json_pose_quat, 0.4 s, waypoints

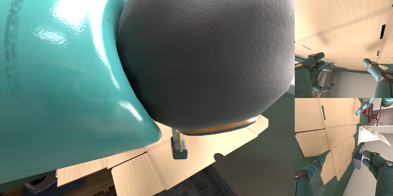R 515 -354 872, 19 85 -50, 1 50 86, 93, tips 0 -55 145, 12 55 147, -12 55 147. L 364 -182 845, 57 -41 -71, 48 87 -11, 96, tips 0 57 145, 12 -56 147, -12 -56 147. Base. Head -27 38. Camera 184 -39 1034, 70 -36 -62, -45 -89 0
{"right": {"position": [0.515, -0.354, 0.872], "rotation": [0.079, 0.050, 0.863, 0.496], "gripper": 0.093, "thumb": [0.000, -0.055, 0.145], "index": [0.012, 0.055, 0.147], "middle": [-0.012, 0.055, 0.147]}, "left": {"position": [0.364, -0.182, 0.845], "rotation": [0.351, 0.213, 0.901, -0.142], "gripper": 0.096, "thumb": [0.000, 0.057, 0.145], "index": [0.012, -0.056, 0.147], "middle": [-0.012, -0.056, 0.147]}, "base": [0.000, 0.000, 0.000], "head": [-0.471, 0.663]}

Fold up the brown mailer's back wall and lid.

{"right": {"position": [0.525, -0.351, 0.869], "rotation": [0.068, 0.049, 0.840, 0.536], "index": [0.012, 0.055, 0.146], "middle": [-0.012, 0.055, 0.146]}, "left": {"position": [0.355, -0.196, 0.845], "rotation": [0.355, 0.237, 0.894, -0.140], "gripper": 0.097, "thumb": [0.000, 0.058, 0.145]}}
